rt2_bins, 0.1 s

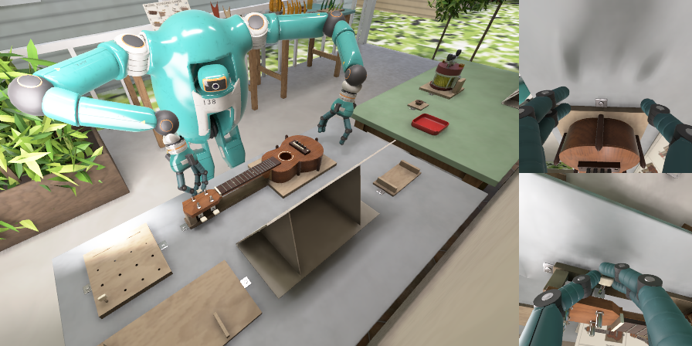R 394 -229 49, 30 8 -95, -43 90 -6, 5, tips 0 -14 145, 12 1 145, -12 14 146. L 426 344 57, 1 -28 -96, 100 5 -1, 89, tips 0 54 145, 12 -53 147, -12 -53 147. Base. Camera 995 -347 646, -63 38 -68, 54 84 -3

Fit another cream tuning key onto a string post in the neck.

0 130 128 128 128 128 128 255 128 128 128 128 128 128 128 128 128 128 128 128 128 128 128 74 128 128 128 128 128 128 128 128 128 128 128 128
